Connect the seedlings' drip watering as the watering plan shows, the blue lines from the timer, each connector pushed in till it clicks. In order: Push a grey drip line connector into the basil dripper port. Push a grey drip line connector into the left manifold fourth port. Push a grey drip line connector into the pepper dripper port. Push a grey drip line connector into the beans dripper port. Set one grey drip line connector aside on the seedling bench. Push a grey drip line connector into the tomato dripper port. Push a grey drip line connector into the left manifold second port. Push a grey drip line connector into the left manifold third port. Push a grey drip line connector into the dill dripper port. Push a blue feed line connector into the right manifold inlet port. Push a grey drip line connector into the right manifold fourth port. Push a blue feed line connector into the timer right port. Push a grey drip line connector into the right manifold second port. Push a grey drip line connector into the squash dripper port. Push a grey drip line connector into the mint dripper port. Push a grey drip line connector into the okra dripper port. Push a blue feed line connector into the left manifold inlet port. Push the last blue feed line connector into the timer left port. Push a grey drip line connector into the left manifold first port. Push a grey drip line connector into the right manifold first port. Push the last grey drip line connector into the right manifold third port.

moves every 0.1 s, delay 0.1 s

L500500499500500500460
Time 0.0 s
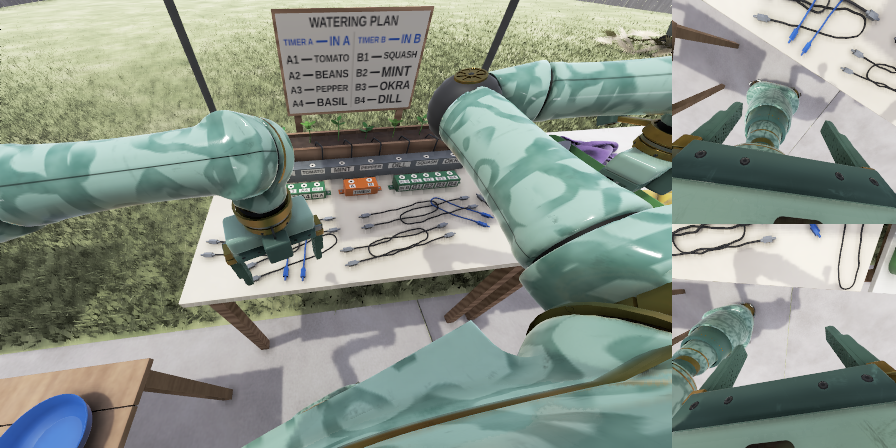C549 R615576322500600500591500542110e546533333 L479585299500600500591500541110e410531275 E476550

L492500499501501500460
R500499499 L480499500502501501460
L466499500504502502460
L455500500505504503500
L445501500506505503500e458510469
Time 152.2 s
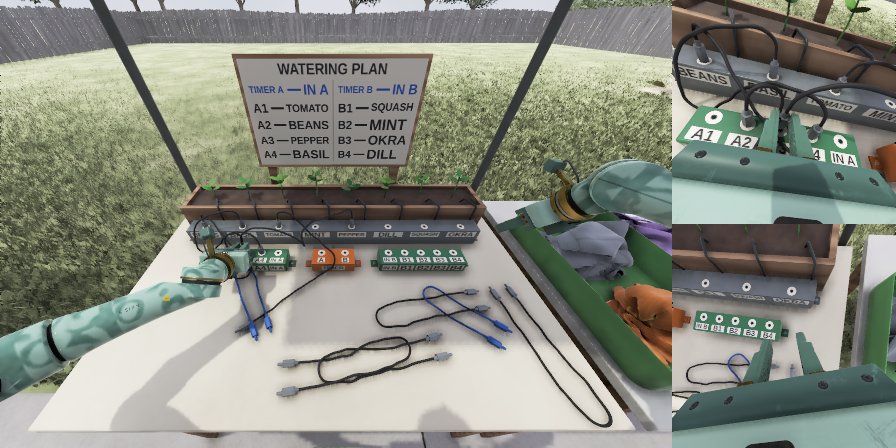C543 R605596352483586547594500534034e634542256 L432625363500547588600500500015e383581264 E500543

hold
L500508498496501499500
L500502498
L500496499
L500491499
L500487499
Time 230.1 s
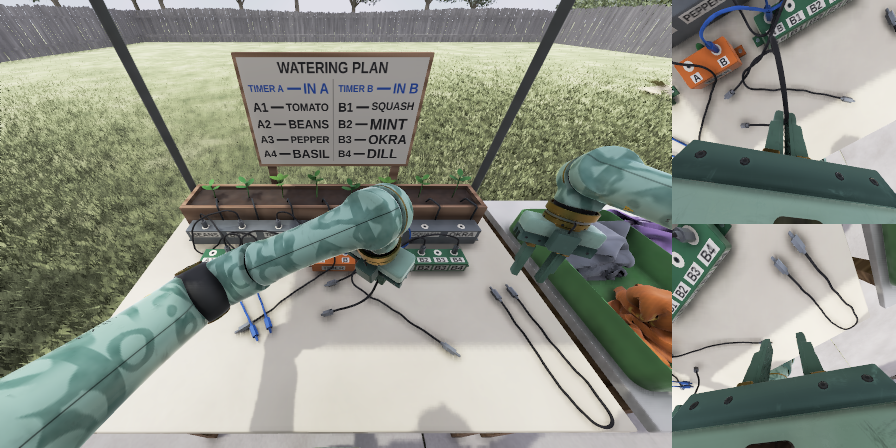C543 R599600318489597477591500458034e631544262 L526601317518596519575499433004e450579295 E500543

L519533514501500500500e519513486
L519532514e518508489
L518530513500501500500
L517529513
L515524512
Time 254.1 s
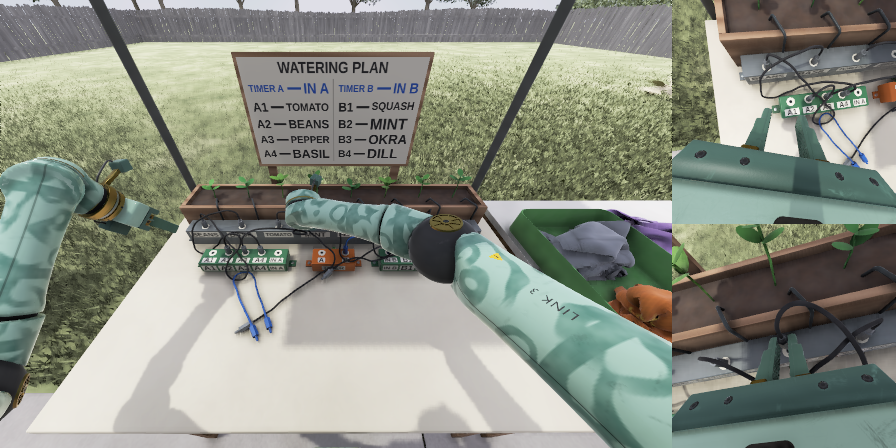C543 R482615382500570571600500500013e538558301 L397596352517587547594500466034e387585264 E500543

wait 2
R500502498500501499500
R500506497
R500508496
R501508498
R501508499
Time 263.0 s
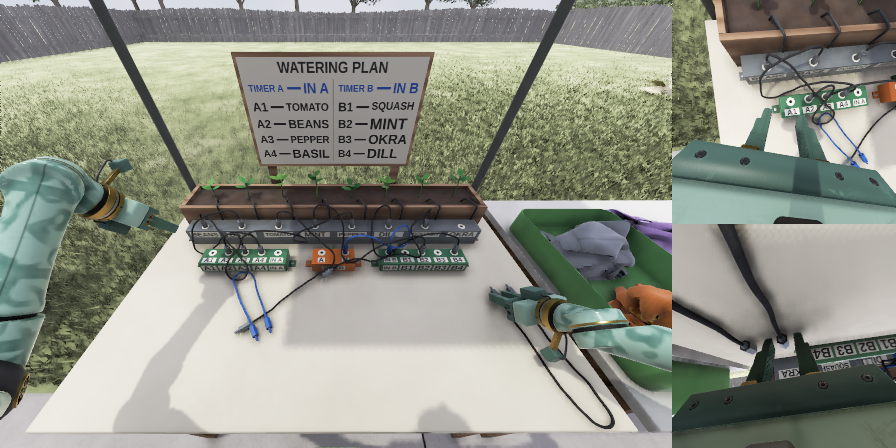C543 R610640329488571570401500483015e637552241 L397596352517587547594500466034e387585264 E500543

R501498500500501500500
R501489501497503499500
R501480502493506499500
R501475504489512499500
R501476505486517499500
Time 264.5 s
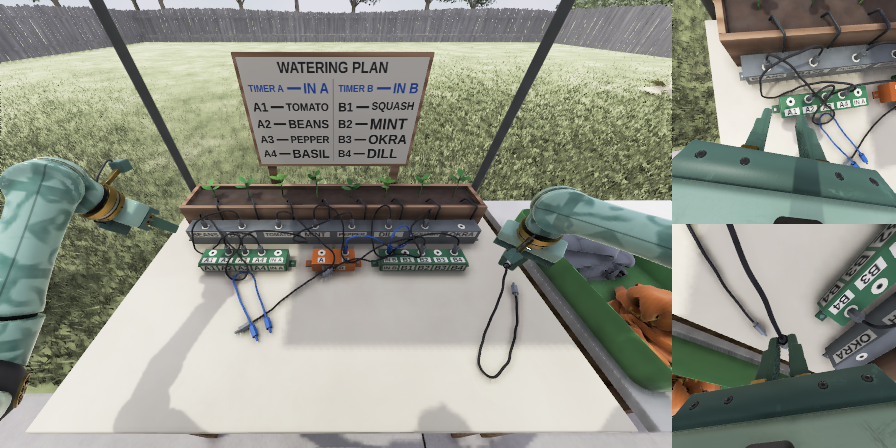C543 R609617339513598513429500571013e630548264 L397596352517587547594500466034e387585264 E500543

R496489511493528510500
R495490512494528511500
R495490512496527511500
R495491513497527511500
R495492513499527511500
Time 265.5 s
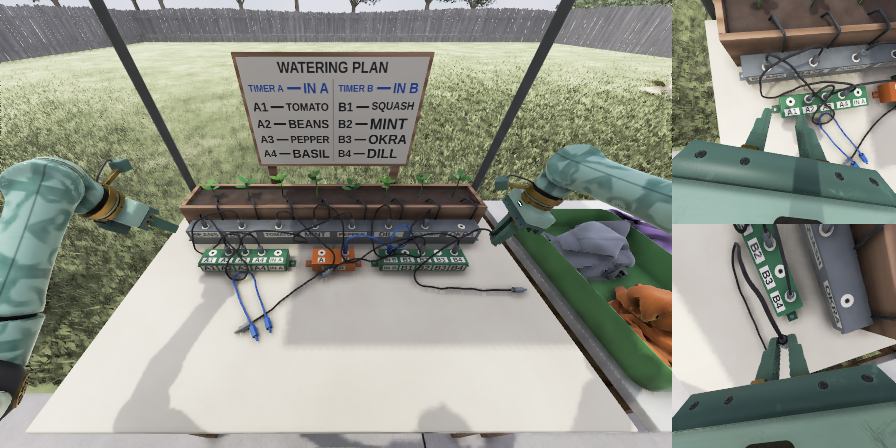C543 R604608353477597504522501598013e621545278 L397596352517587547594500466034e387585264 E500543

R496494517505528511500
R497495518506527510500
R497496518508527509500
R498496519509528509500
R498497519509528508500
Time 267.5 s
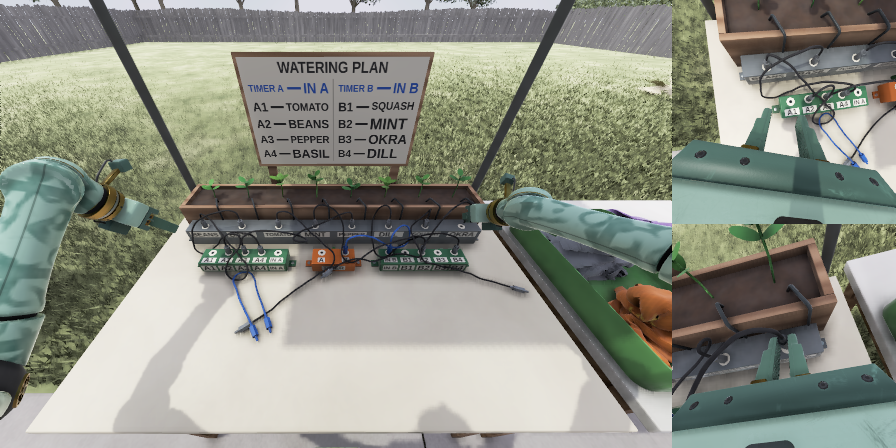C543 R602615383499571570600500500013e621552277 L397596352517587547594500466034e387585264 E500543

hold
hold
R500503501
R500506503
R499508502
R499509501
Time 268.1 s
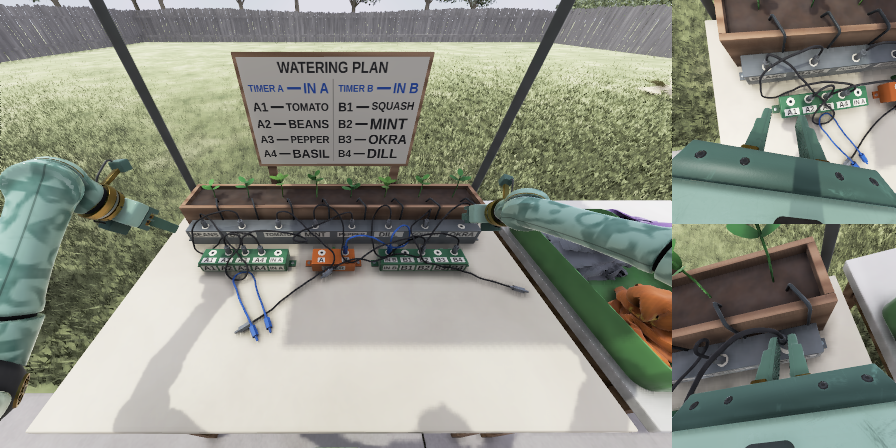C543 R602616383500571570600500500013e620553278 L397596352517587547594500466034e387585264 E500543

R500508500
R500507499
R500506499
R500505500
R501505500
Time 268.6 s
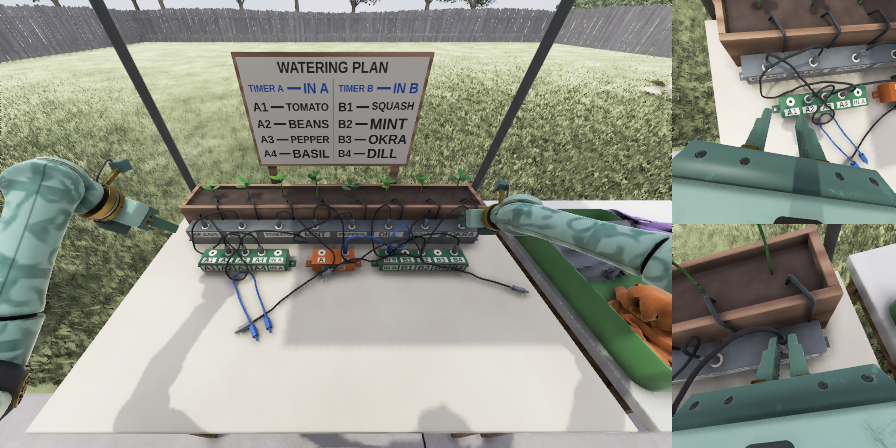C543 R601620383500571570600500500013e619555279 L397596352517587547594500466034e387585264 E500543

hold
hold
hold
R500506500
R500511500
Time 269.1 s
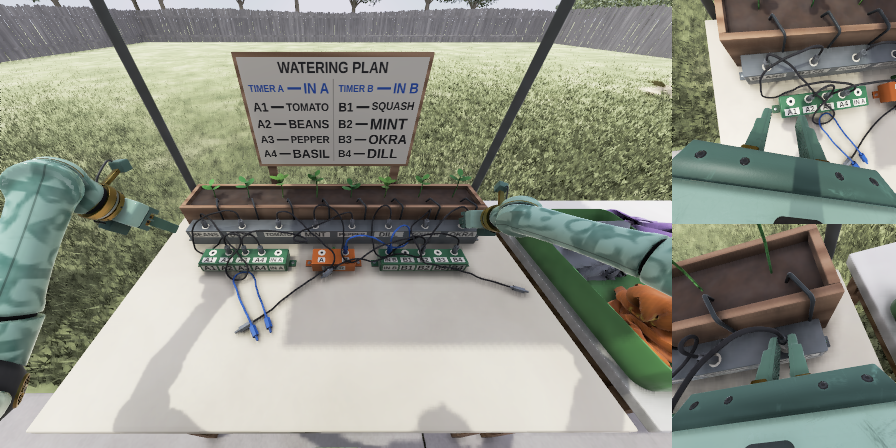C543 R602621384500571570600500500013e619555279 L397596352517587547594500466034e387585264 E500543

R500515500
R501516500
R501514500
R501512500
R500508500
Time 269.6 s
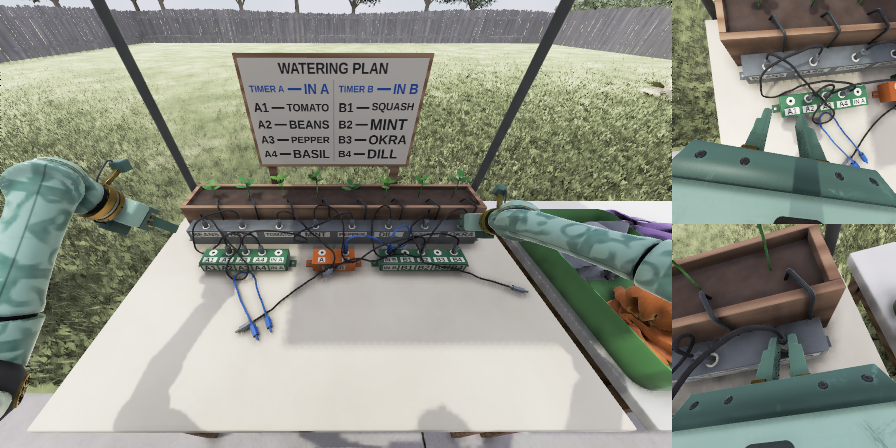C543 R602623384500570572600500500013e619557280 L397596352517587547594500466034e388585264 E500543

R500504500e498496504
R500502500
R500500500
hold
hold
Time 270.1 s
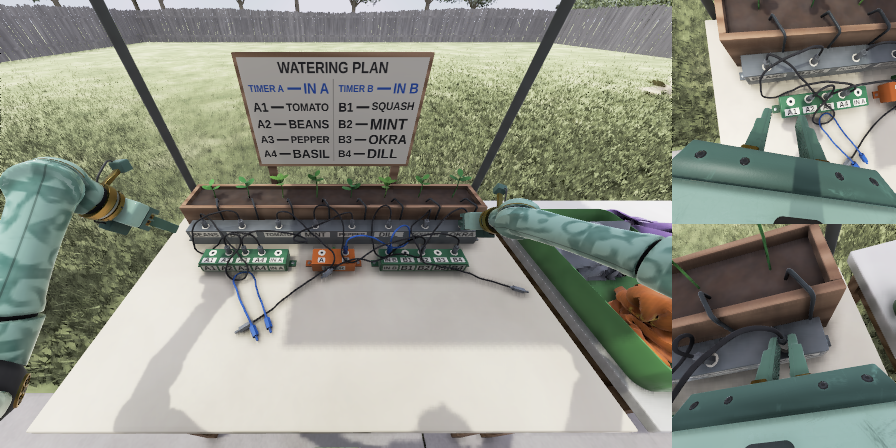C543 R602622384500571570600500500013e618556279 L397596352517587547594500466034e387585264 E500543

R500500500500500500521 L507502493497496502500
R500499499 L514505487493491503500
R500495496 L523508480488487504500
R500490491 L528510474484485503500
R500483485 L533512469480483502500
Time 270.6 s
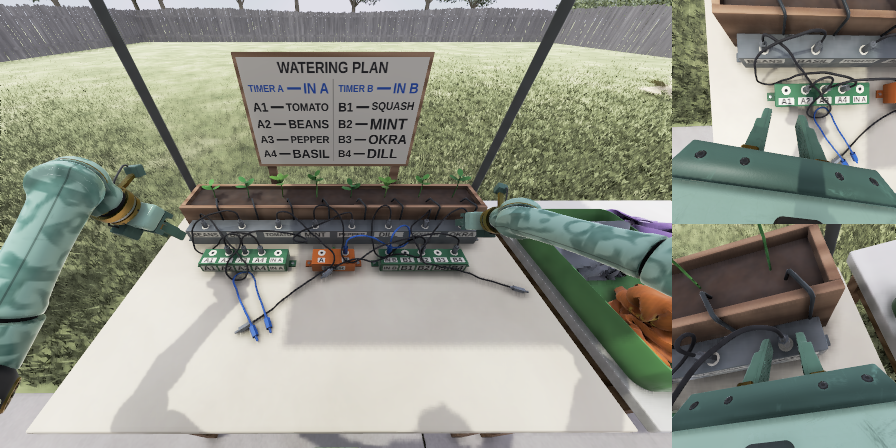C543 R601621383500571570600500500034e619555278 L404598346507593537598501479034e386583263 E500543

R500476480 L536514466478481502500
R500466475499499500500 L539515464477480501500
R500460470498497500500 L539516464477480499500
R501456466496494500500 L539517464476480497500
R503458465494492500500 L539518465476480495500e508492516
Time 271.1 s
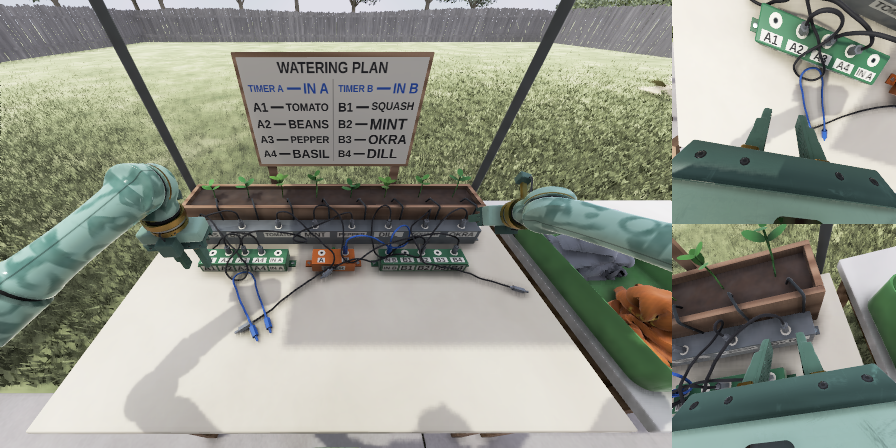C543 R602605370499572569600499502034e628548268 L424606328499600500599501513034e383572270 E500543

R505464464490488499500 L540519467476481493500e511501512
R505473465488484499500 L540521468476481491500e511508508
R504487472488484499500 L538523470477483490500e511514503
R503500480489486498500 L534526473479485489500e511520499
R502508489492489498500 L528526479482488490500e511522496
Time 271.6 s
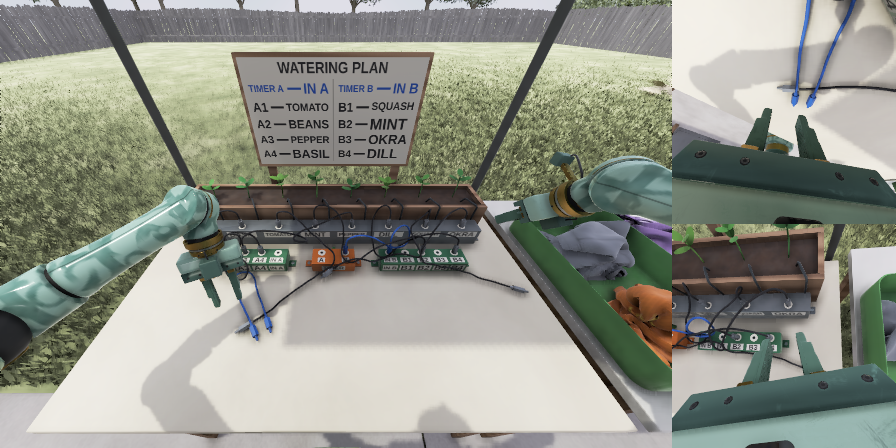C543 R604592354486583554597499526034e635541255 L444617312518591462590501544034e388573276 E500543

R501512496495493499500 L521526484485491491500
R500509499 L513522490489494493500
R500504500499499500500 L507518494492497495500
L503510497496499497500
L501504499
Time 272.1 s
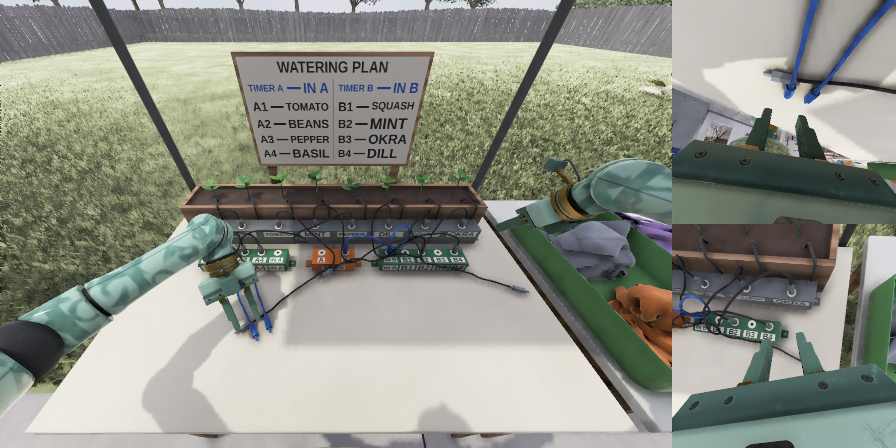C543 R605596352483586547594500534034e634541256 L452629305534577446584501554034e393582274 E500543

hold
hold
hold
L499505501500499499492
L498511501
L498515501501499499500
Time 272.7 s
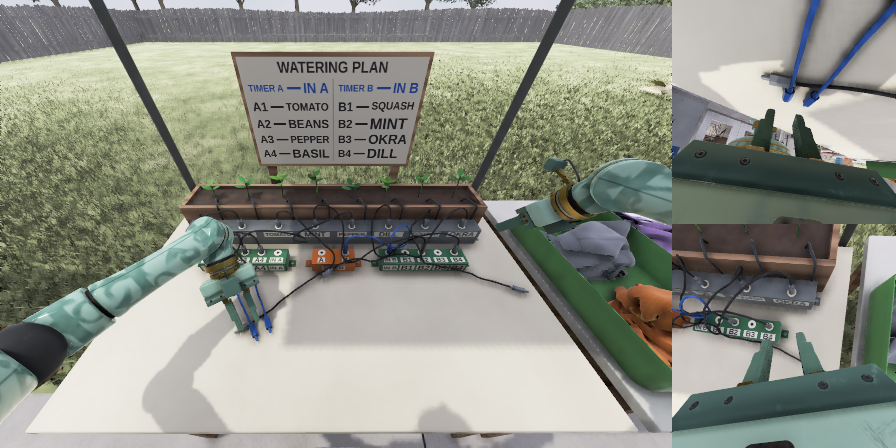C543 R605596352483586547594500534034e634541256 L451631306535576446584500555026e394583274 E500543

L499516501
L500515500
L500512500
L500509500
L500506500
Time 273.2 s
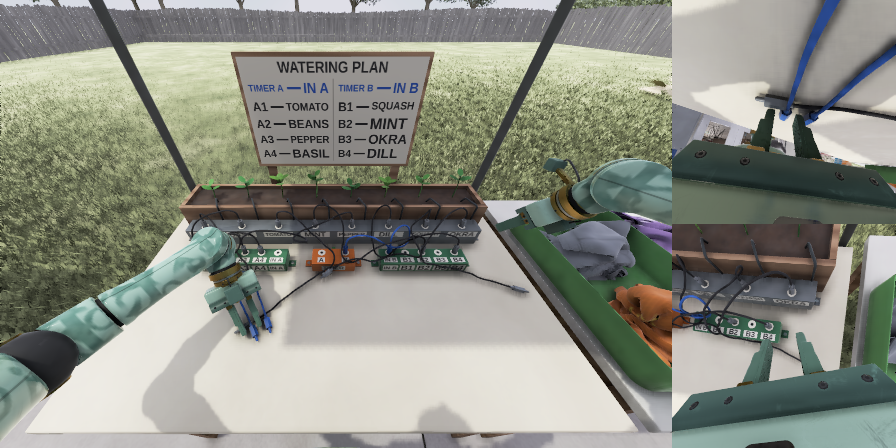C543 R605596352483586547594500534034e634541256 L451638306536577447583499555026e396586272 E500543

L500503499
L500501499
hold
L500500500
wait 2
L500499500500500500474
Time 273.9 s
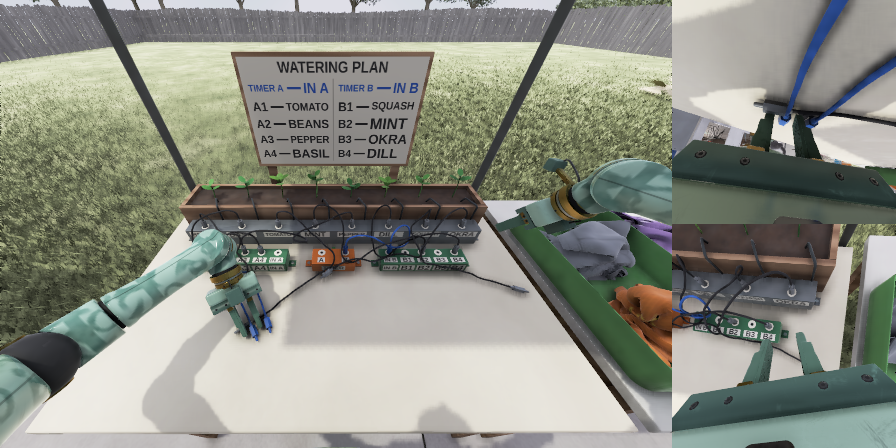C543 R605596352483586547594500534034e634541256 L451639306536577447583499555026e397587272 E500543

hold
hold
L500500499
L500498499500500501500e502502498
L499489501503501503500
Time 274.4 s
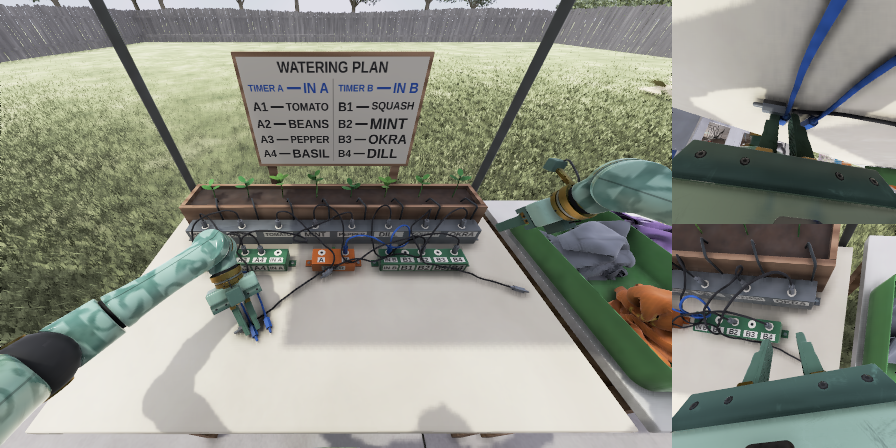C543 R605596352483586547594500534034e634541256 L451639306536577447583499555014e397587272 E500543

L499480504508503505500
L498473509513506508500
L498471514516509510500
L499472519519512510500
L499475523521514510500
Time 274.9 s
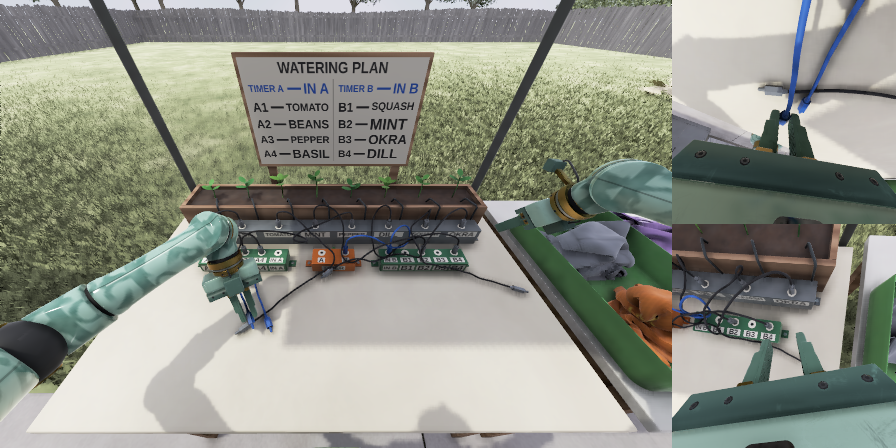C543 R605596352483586547594500534034e634541256 L450628311520590462589500547014e394582275 E500543

L500479525522516509500e506494511
L501481526522517508500e508499508
L502484528522518506500e508504504
L502487529523518505500e508509500
L503489529523518503500e509516495
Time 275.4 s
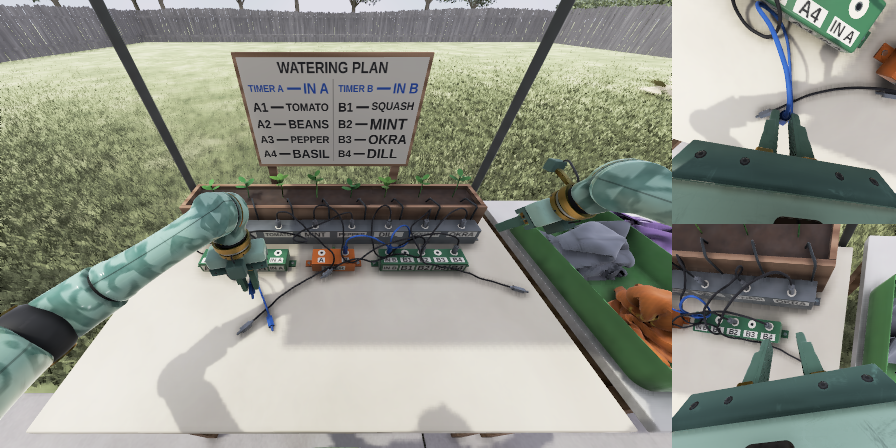C543 R605596352483586547594500534034e634541256 L451618325501600497598500518014e396579280 E500543

L504490529523518502500
L505492530523518500500
L505494531523519499500
L506496532523519497500
L507497532523519495500
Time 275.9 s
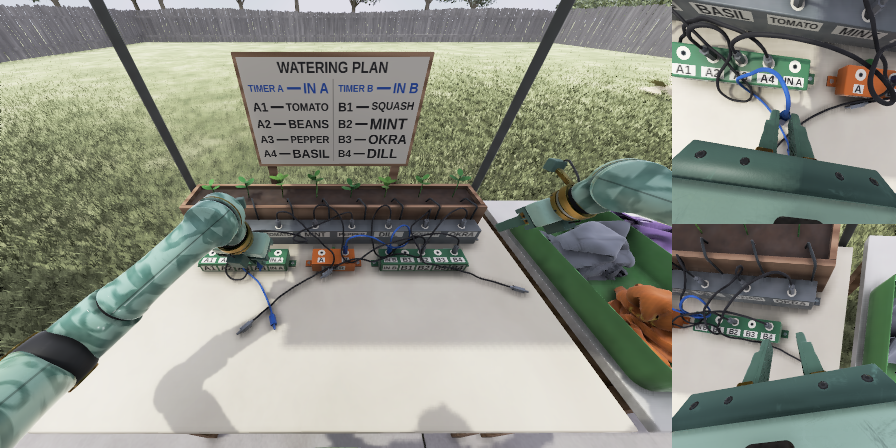C543 R605596352483586547594500534034e634541256 L453614341506593536599500485014e401588275 E500543

L508500531522519494500
L507504530520518493500
L506509528516516493500
L505512525513513494500
L503514519510508496500
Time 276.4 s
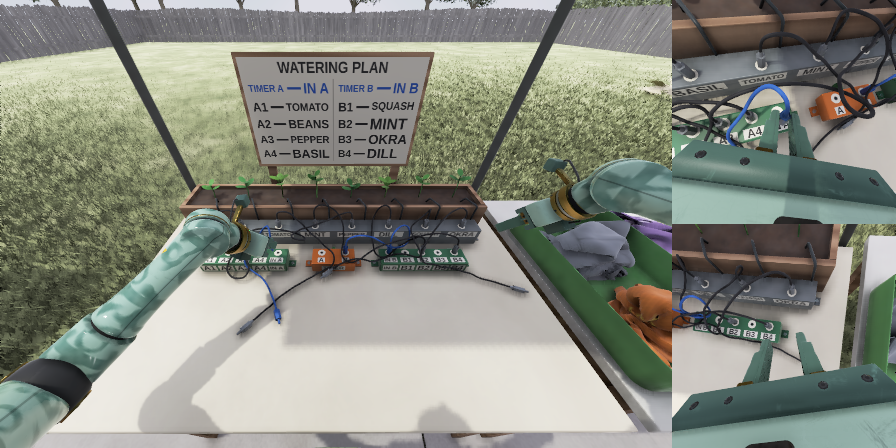C543 R605596352483586547594500534034e634541256 L457615357530575559589500455014e400594267 E500543

L501514513506504497500
L500509506
hold
hold
hold
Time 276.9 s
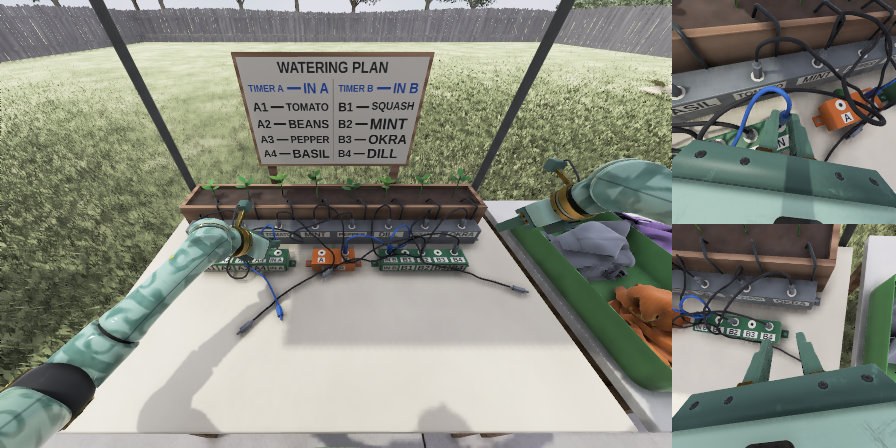C543 R605596352483586547594500534034e634541256 L458620361536569563587500450014e401596266 E500543

hold
hold
L499503500
L499506499
L499508499
L500509499
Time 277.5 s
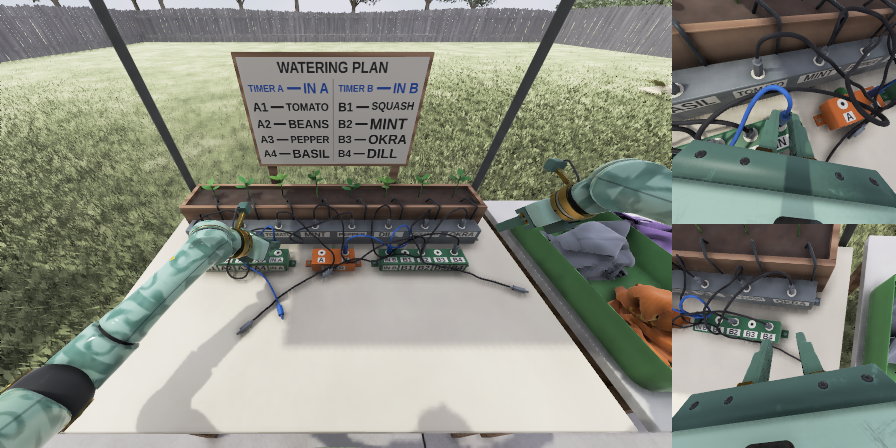C543 R605596352483586547594500534034e634541256 L457622361536570562587500451014e401596265 E500543

L500508499
L500508500
L500507500
L500506500
hold
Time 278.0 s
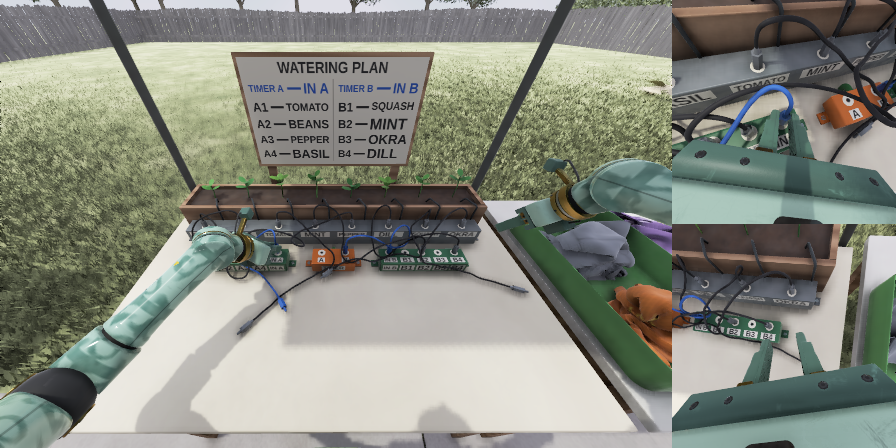C543 R605596352483586547594500534034e634541256 L457625361536569563587500451014e402597264 E500543

R500500500
hold
hold
L500507499
L500512499
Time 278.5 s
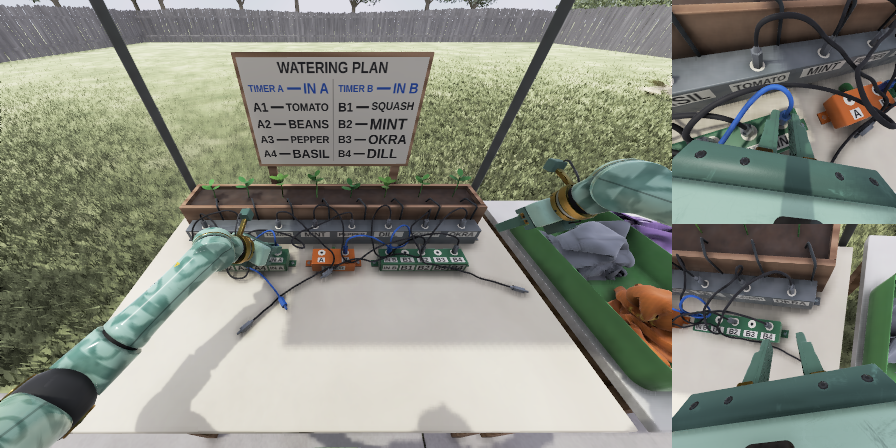C543 R605596352483586547594500534034e634541256 L457626361536569563587500451014e402597264 E500543

L500515499
L500516500
L500513500
hold
L500509499
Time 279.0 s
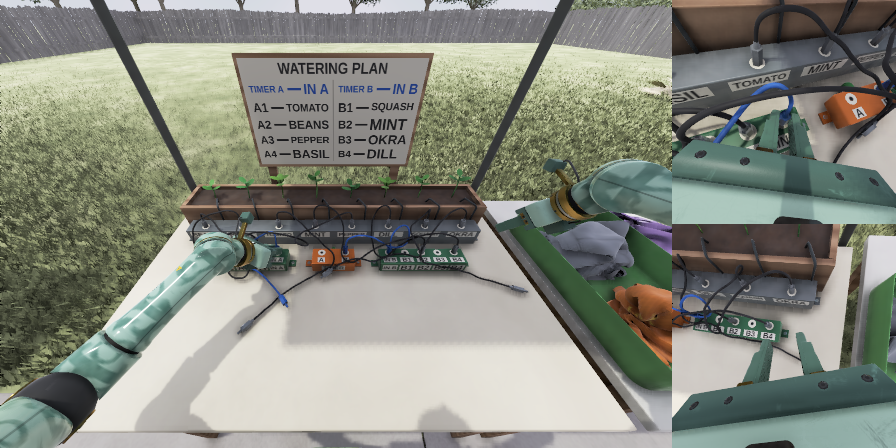C543 R605596352483586547594500534034e634541257 L457628362536567564587500451014e402598264 E500543

L500505499
L500502499
L500500499
hold
hold
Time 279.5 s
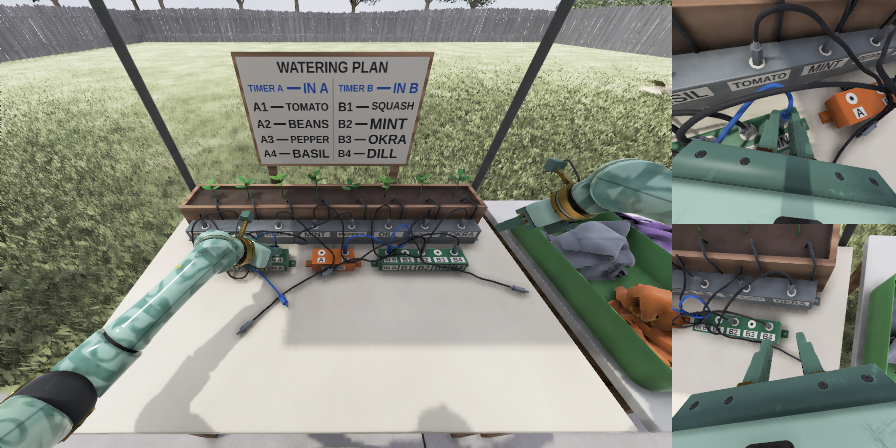C543 R605596352483586547594500534034e634541256 L457628361536569563587500451014e402598263 E500543

hold
hold
L500500499499501500520
hold
L499499500500500500500
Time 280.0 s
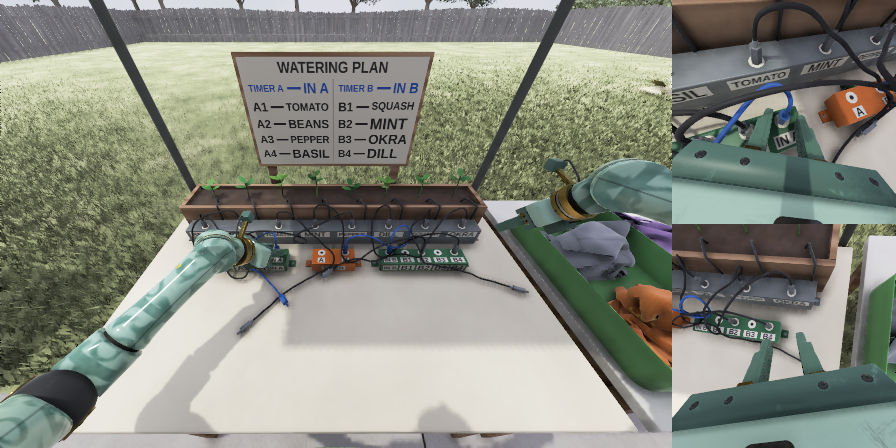C543 R605596352483586547594500534034e634541256 L457628361536569562587500450034e402598264 E500543

hold
L499497498
L498493494
L495486489500499500500
L491477483499498500500
L489469478497495502500
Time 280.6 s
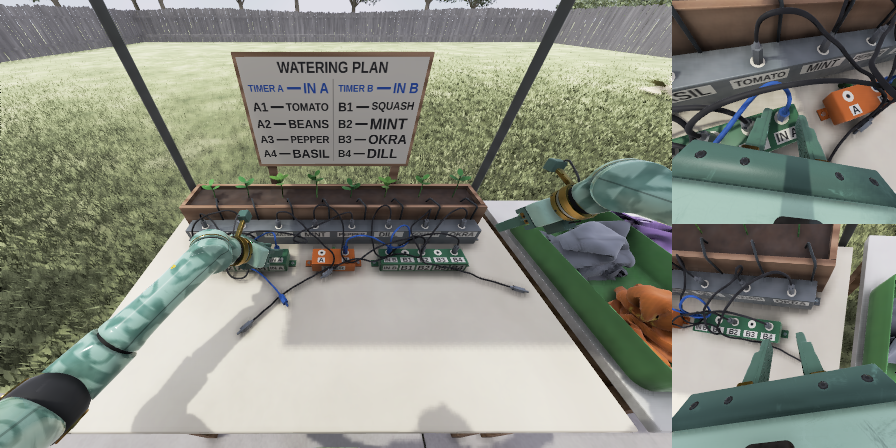C543 R605596352483586547594500534034e634541256 L456625359536569563587500451034e400597262 E500543

L489461472492490504500
L492462470486485506500
L495470474481480506500
L499481479479478506500
L502488482478478505500
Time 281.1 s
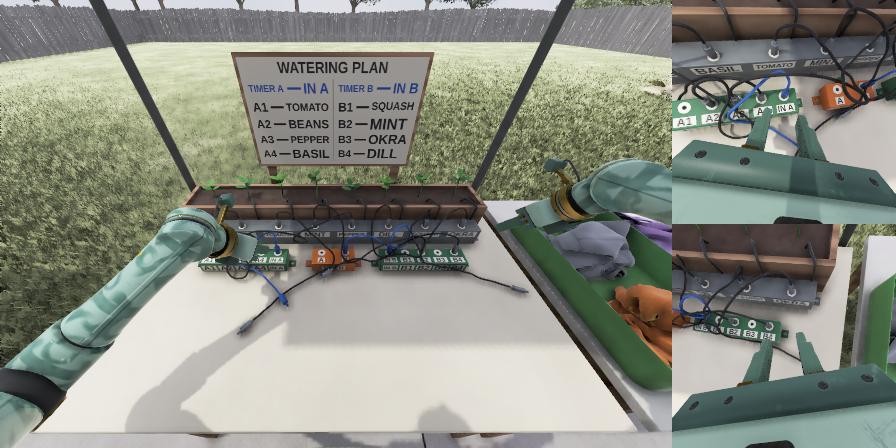C543 R605596352483586547594500534034e634541256 L452608345518582555595499470034e395591266 E500543

L504494484477478504500
L506498485477478502500
L507502486477479500500
L509505487477479498500
L510508487476479496500
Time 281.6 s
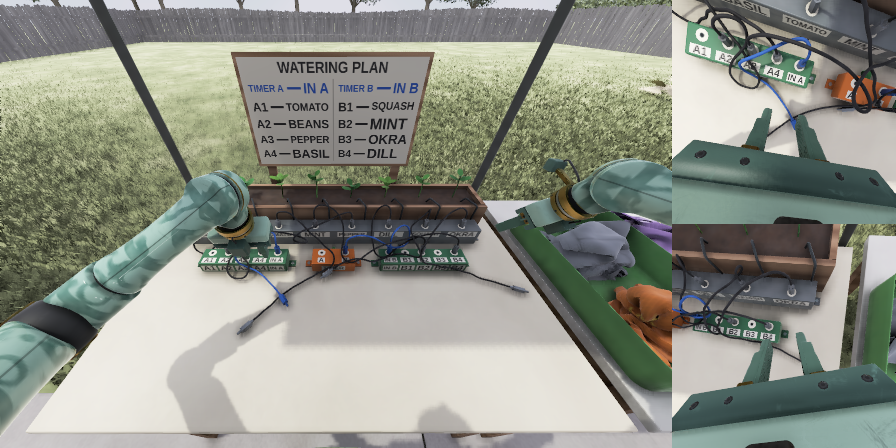C543 R605596352483586547594500534034e634541256 L454606337499598521600499509034e401579283 E500543

L511510488476480494500
L512513489477481492500
L513517490478482490500
L512521490478483489500e510512499
L512523491479484487500
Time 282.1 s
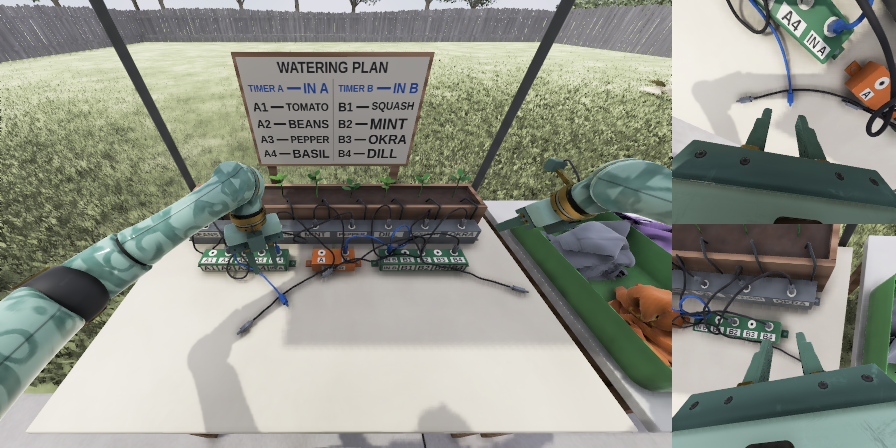C543 R605596352483586547594500534034e634541256 L460612331510597480590500543034e405572290 E500543

L511526493481486487500
L509526495484490488500
L506524496487494490500
L504520497491497492500
L502516498494498495500
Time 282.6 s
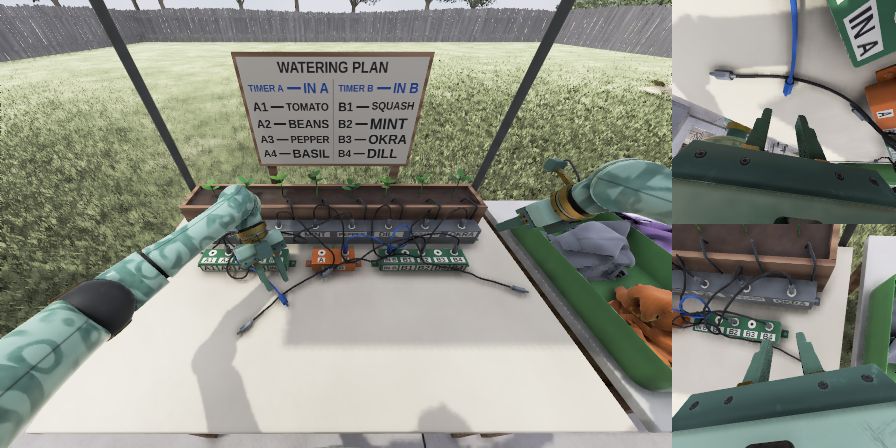C543 R605596352483586547594500534034e634541256 L465625328536581454579500562034e411580289 E500543

hold
L500502499
hold
hold
hold
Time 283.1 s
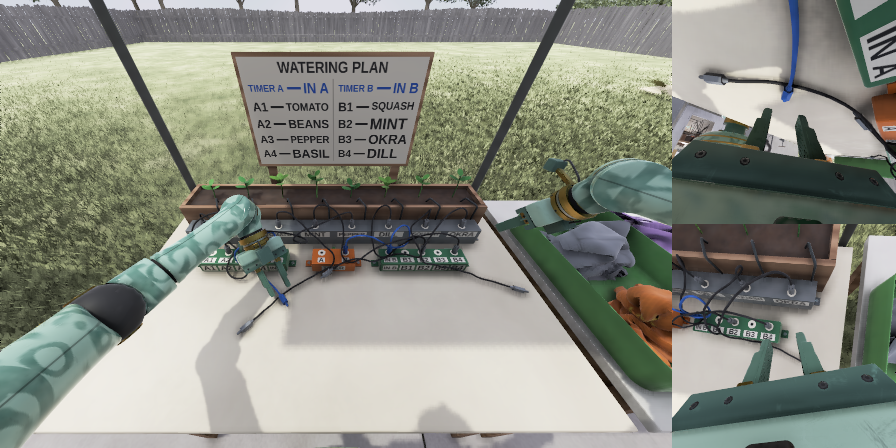C543 R605596352483586547594500534034e634541256 L466629327540577450578500563034e414582288 E500543

L499508499500500500494
L498516499
L498519499
L499517500500500500500
L499513499
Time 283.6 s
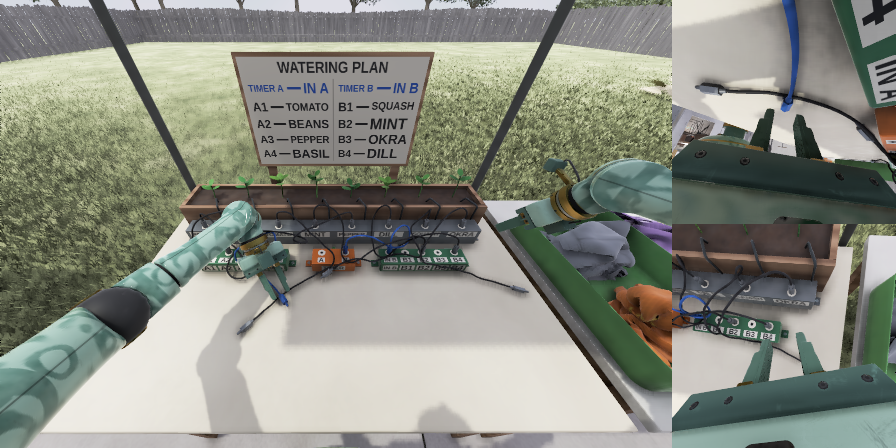C543 R605596352483586547594500534034e634541256 L465635327541577450578500563028e416584288 E500543

L500509499
L500505500
L500502500
hold
hold
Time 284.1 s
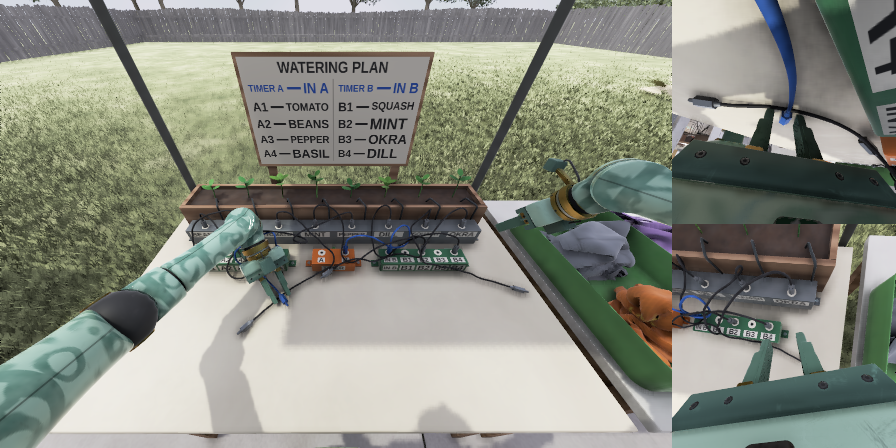C543 R605596352483586547594500534034e634541256 L465639327540576450578500563028e418585288 E500543

hold
L500500500500500500472
hold
hold
hold
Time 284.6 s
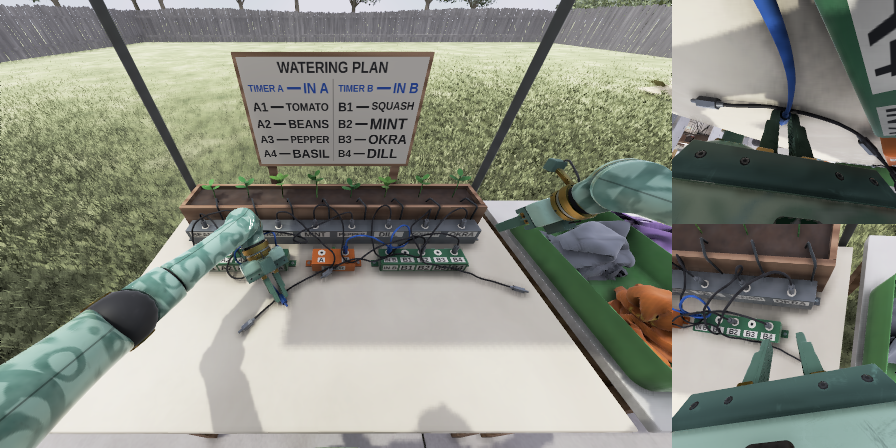C543 R605596352483586547594500534034e634541256 L465639327540576450578500563013e418585288 E500543

L500498500501500500500
L500491501504501503500e495501497
L500483502508502506500e490498497
L502477503513504510500e487494498
L504476505516506512500
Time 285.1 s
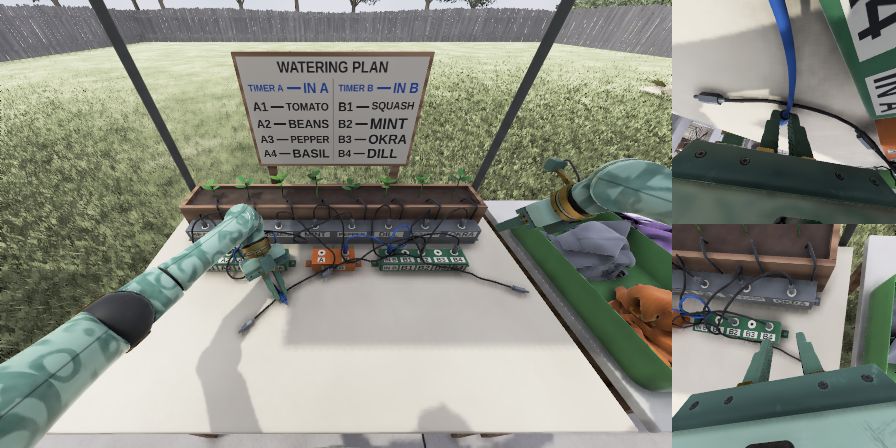C543 R605596352483586547594500534034e634541256 L465636328537581454578500562013e415585287 E500543

L506477508519508514500
L508479510522510515500
L510481512523511514500
L511484512523512513500
L512486514524513512500e510502503
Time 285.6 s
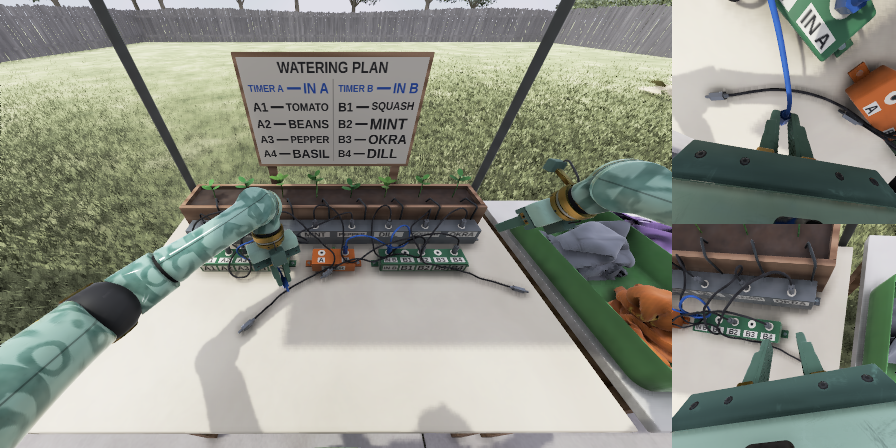C543 R605596352483586547594500534034e634541256 L469625332510598484587500550013e413580289 E500543

L513488515525513511500
L515489516525513510500
L516491517526513509500
L518492519526513507500
L519493520526513506500
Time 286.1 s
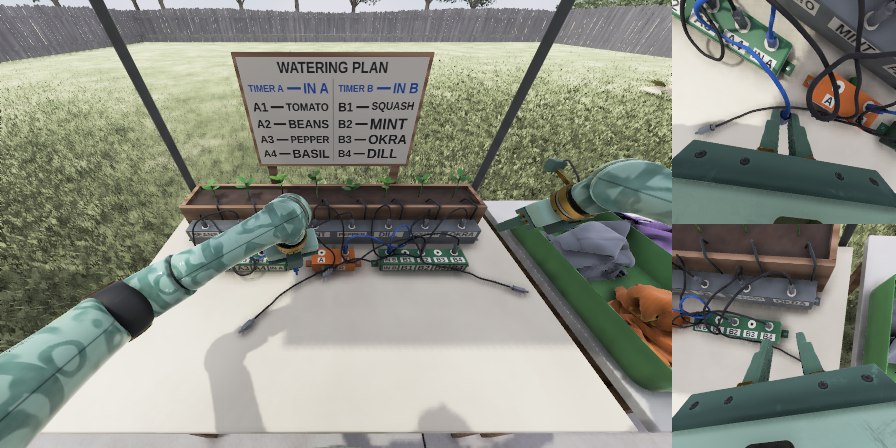C543 R605596352483586547594500534034e634541256 L476619341492596528596500528013e418582290 E500543

L520495522526514505500
L520498523525513503500
L520502524521512502500
L518505525517510501500
L513506522512507500500
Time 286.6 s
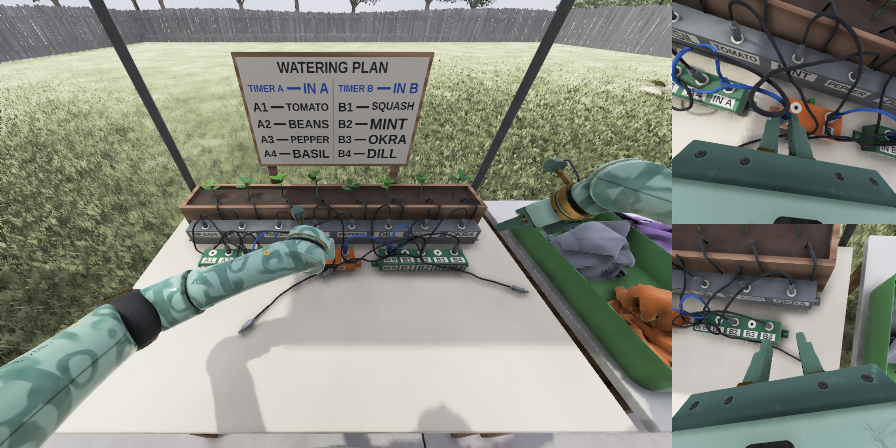C543 R605596352483586547594500534034e634541256 L486617352496574567600500506013e421585289 E500543

L509507518507504500500e504495504
L504506510
L501503504
hold
hold
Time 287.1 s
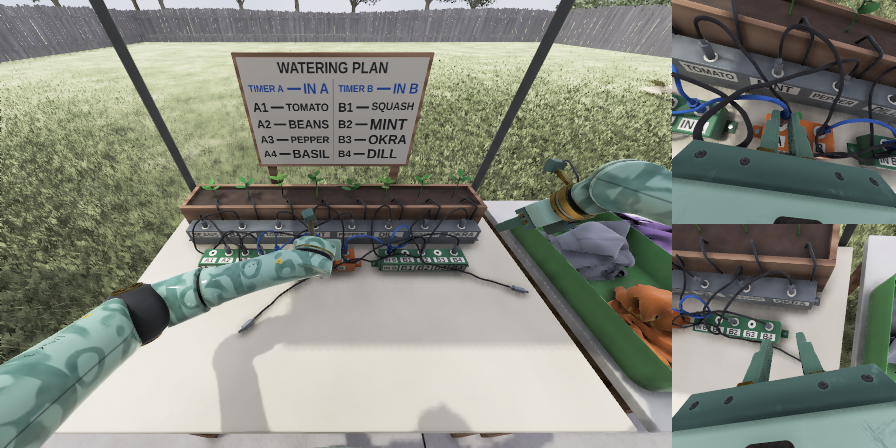C543 R605596352483586547594500534034e634541256 L491620360500565576600500500013e423584290 E500543

hold
hold
hold
hold
L501502501
L502506502
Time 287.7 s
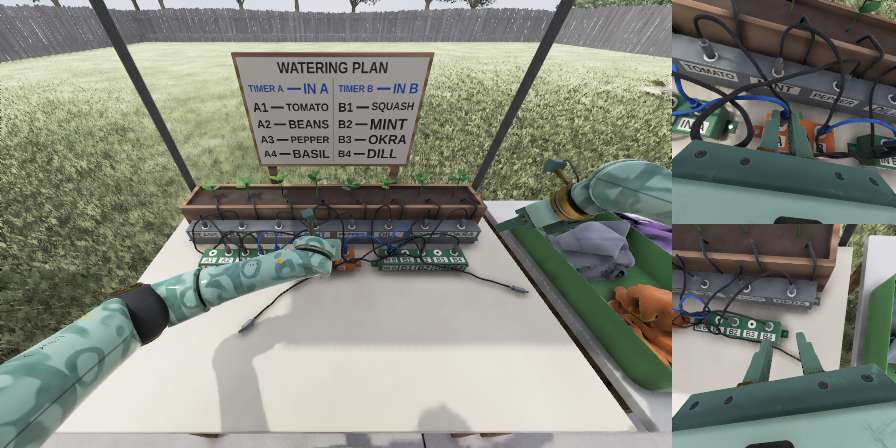C543 R605596352483586547594500534034e634541256 L490620360500566576600500500013e423584290 E500543

L502508502
L501509501
L500508500
L500508499
L500507499
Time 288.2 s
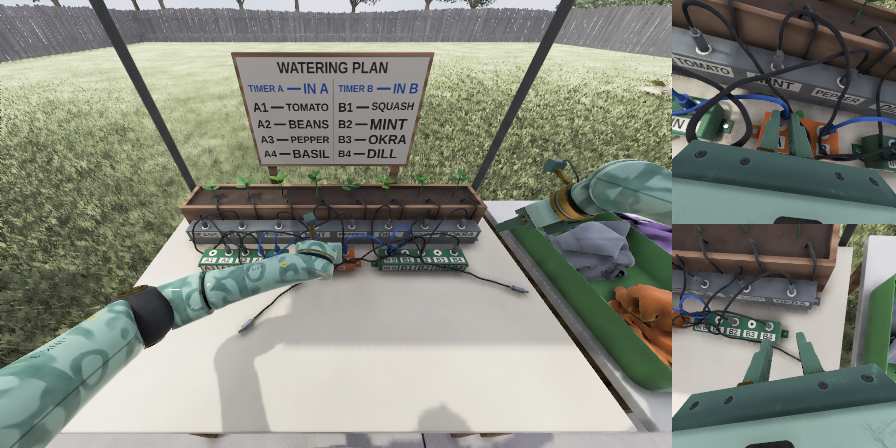C543 R605596352483586547594500534034e634541256 L491625361500566576600500500013e425585290 E500543

L500505499
L500504500
hold
hold
hold
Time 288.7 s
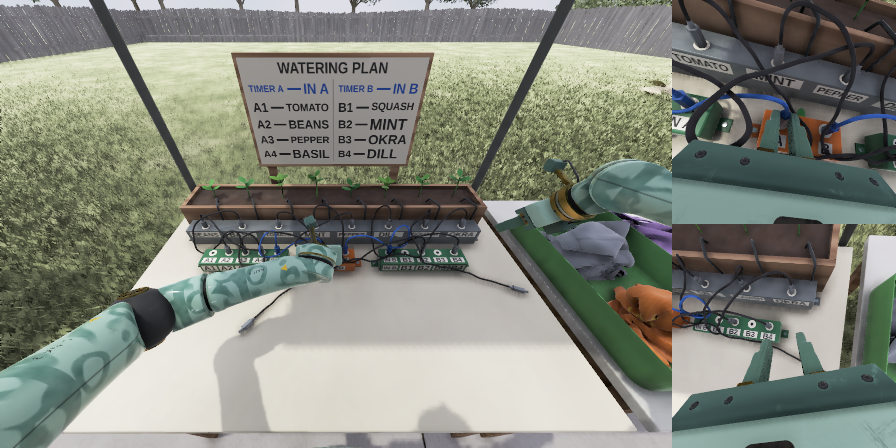C543 R605596352483586547594500534034e634541256 L491626361500565576600500500013e425586289 E500543

hold
L500506500
L500511499
L500514500
L500516500
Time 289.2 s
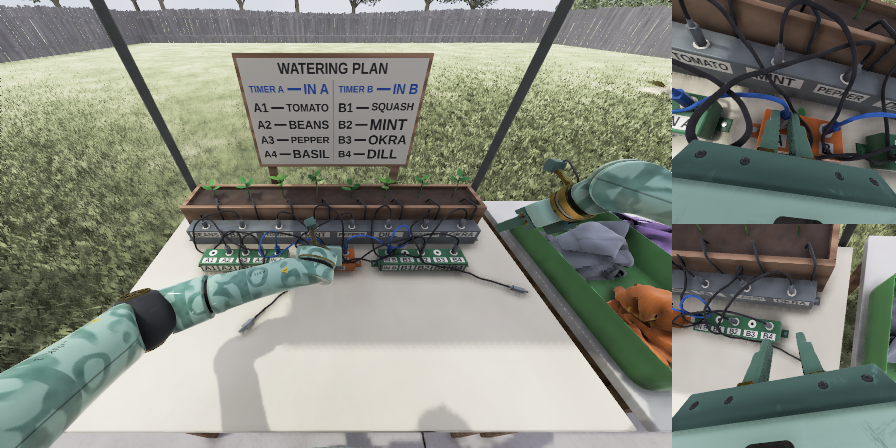C543 R605596352483586547594500534034e634541256 L491627361500564577600500500013e425586289 E500543

L500513500
L500512499
L500508500e499498502
L500504500e499497503
L500502500e499497502
